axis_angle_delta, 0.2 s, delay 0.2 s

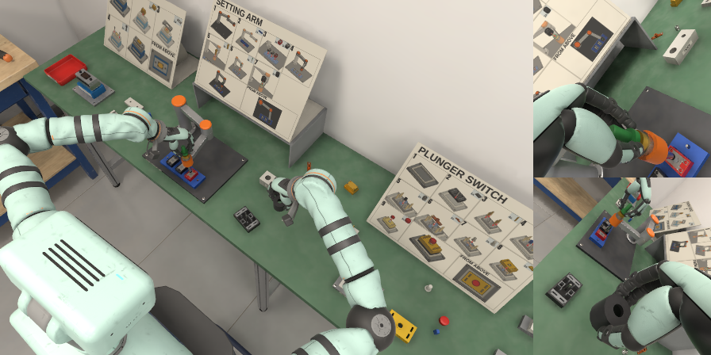R 492 -2 209, 0 0 -100, 22 97 0, 27, tips 13 17 105, 20 58 106, 5 56 105. L 470 345 158, 0 -4 -100, -96 27 -1, 14, tips 13 -24 105, 20 -50 105, 5 -51 106. Base. Camera 96 -277 1089, 41 34 -85, 63 -78 0

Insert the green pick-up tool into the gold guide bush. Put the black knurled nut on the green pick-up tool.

right position: -0.2 0.0 0.1; rotation: -0.17 -0.10 0.98 1.3; gripper: 1.3; thumb: 0.2 1.5 -0.3; index: -0.1 -0.9 -0.2; middle: 0.1 -0.5 -0.2
left position: 0.0 0.0 -0.2; rotation: 0.69 -0.72 0.02 0.1; gripper: 0.0; thumb: 0.0 -0.9 -0.2; index: -0.1 0.5 -0.2; middle: 0.0 0.6 -0.2
base: 0.0 0.0 0.0
